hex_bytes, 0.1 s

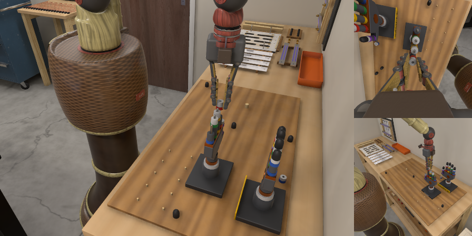R 121 405 652, 0 100 0, -98 1 19, 17. Base. Camera 693, 0 58 81, 100 0 0

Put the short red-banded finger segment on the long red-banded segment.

8047FB857800800800E40800800800
